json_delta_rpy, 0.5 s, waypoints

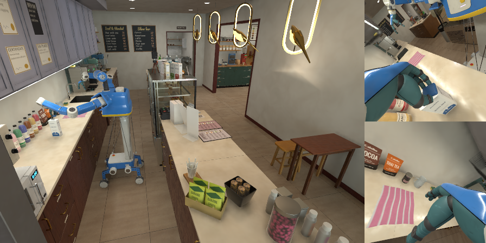R 476 -405 401, 0 0 -100, 86 -51 0, 96, tips 15 -12 123, 21 106 124, 4 106 125. L 597 277 276, -1 0 -100, 13 99 0, 23, tips 9 -26 124, 25 -62 125, 3 -67 126. Base. Camera -513 2469 1099, -14 -90 -41, -99 16 0

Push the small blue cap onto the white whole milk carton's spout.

{"right": {"position": {"x": 0.1, "y": -1.2, "z": -0.4}, "rotation": {"roll": 0.1, "pitch": 0.0, "yaw": 0.0}}, "left": {"position": {"x": 42.2, "y": -46.6, "z": 5.5}, "rotation": {"roll": -0.1, "pitch": -0.4, "yaw": 1.7}, "grip": 0.09, "thumb": {"thumb_x": 8.0, "thumb_y": -35.9, "thumb_z": -13.9}, "index": {"index_x": -5.1, "index_y": 19.8, "index_z": -8.7}, "middle": {"middle_x": 1.0, "middle_y": 14.4, "middle_z": -5.4}}, "base": {"forward": 0.0, "left": 0.2, "turn_left": 0.0}}
